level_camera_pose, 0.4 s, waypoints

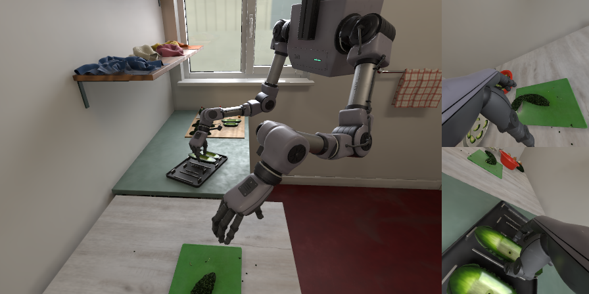R -122 629 1058, 0 100 0, -52 0 -85, 26, tips 15 18 124, 23 73 126, 5 45 63, -12 43 56, -28 40 51. L 34 435 414, 0 100 0, 93 0 37, 96, tips 15 12 123, 26 -105 124, 5 -106 125, -16 -106 122, -40 -102 103. Base. Camera 674, -1 47 88, 100 3 0
R469657515500600500448500415026t500500500i500500500m500500500r500500500l500500500 L509609354500600500593500537096t500500500i500500500m500500500r500500500l500500500 B500500500

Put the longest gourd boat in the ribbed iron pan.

R470661515500600500447500415011t502514498i499485497
